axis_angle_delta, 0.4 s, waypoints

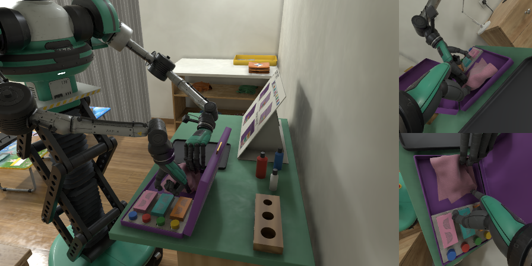R 499 -45 837, -26 -39 -89, 47 75 -46, 27, tips 48 49 115, 31 140 101, 5 40 64, -10 38 58, -21 38 54. L 494 128 839, 19 -36 -91, -2 93 -37, 0, tips 16 -41 123, 21 -56 125, 4 -55 125, -13 -51 121, -28 -53 109. Base. Camera 934 -516 1358, -48 76 -45, 85 53 -2

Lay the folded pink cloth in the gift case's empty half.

right position: 0.1 -0.1 -0.3; rotation: -0.88 0.25 -0.40 1.4; thumb: 0.0 0.0 0.0; index: -0.2 0.0 0.0; middle: 0.0 0.0 0.0; ring: 0.0 0.0 0.0; little: 0.1 0.0 0.0
left position: 0.5 0.0 -0.5; rotation: 0.99 0.10 0.00 0.9; thumb: -0.1 -0.3 -0.1; index: 0.0 0.2 -0.1; middle: 0.0 0.1 -0.1; ring: 0.0 -0.1 0.0; little: 0.0 0.0 0.0
base: 0.0 0.0 0.0
